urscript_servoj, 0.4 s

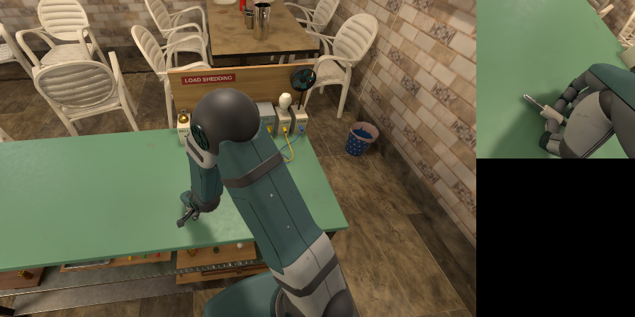R joints -25 38 131 -23 7, 460 209 -3, -7 5 -100, 94 33 -5, 3, tips 17 33 107, 18 58 108, 7 43 71. Torso joints 600. Base. Head -15 49. Camera 15 153 769, 64 -17 -75, -26 -97 0
servoj([-0.4389, 0.6570, 2.2815, -0.3961, 0.1296])
rq_move(248)
set_thumb([0.017, 0.033, 0.107])
set_index([0.018, 0.058, 0.108])
set_middle([0.007, 0.043, 0.071])
set_torso([0.600])
set_base([0.000, 0.000, 0.0000])
set_head([-0.2628, 0.8484])

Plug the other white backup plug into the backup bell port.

servoj([-0.4087, 0.6929, 2.3291, -0.5677, 0.4580])
rq_move(251)
set_index([0.018, 0.057, 0.108])
set_middle([0.007, 0.043, 0.070])
set_base([0.000, 0.000, -0.0001])
